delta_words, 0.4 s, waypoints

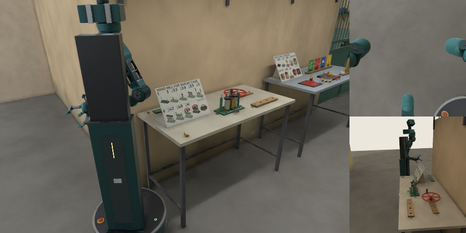R -653 627 1397, -82 57 1, 53 75 39, 102, tips 0 -59 153, 51 30 153, -51 30 152. Base. Camera 797, -1 41 91, 100 3 0

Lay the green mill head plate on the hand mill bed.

R near 1 tipaway 0 open 1t500500500i500500500m501499500 B524499465
